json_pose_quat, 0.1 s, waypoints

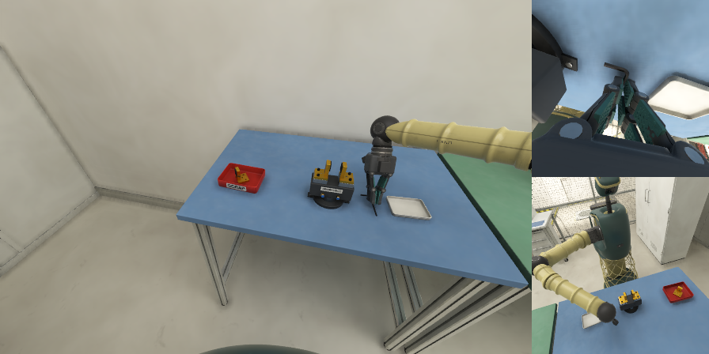R 698 -309 34, -48 2 -88, -3 -100 0, 5. Base. Camera 136 8 550, 78 8 -63, 10 -99 0
{"arm": {"position": [0.698, -0.309, 0.034], "rotation": [0.005, -0.968, 0.016, 0.249], "gripper": 0.005}, "base": [0.000, 0.000, 0.000]}

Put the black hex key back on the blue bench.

{"arm": {"position": [0.698, -0.309, 0.028], "gripper": 0.000}}
